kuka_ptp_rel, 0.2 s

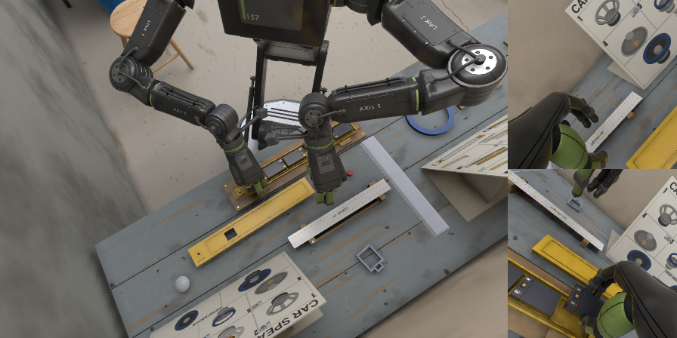R joints 62 26 -81 105 42 -61 39, 453 30 69, 1 1 -100, 72 69 2, 29, tips 15 25 124, 24 69 125, 7 69 125, -10 43 56, -22 41 51. L joints 97 45 -108 121 52 -89 110, 467 205 155, 0 1 -100, -86 -51 -1, 42, tips 15 -18 124, 24 -75 126, 6 -75 125, -10 -40 66, -21 -39 59. Torso joints 458. Base. Camera 743 180 951, -34 -17 -93, -25 96 -8

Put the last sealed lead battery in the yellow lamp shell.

R: PTP_REL {A1 1.37, A2 -0.74, A3 -0.46, A4 -0.38, A5 3.55, A6 -2.98, A7 -1.19}
R: GRIP(14.6)
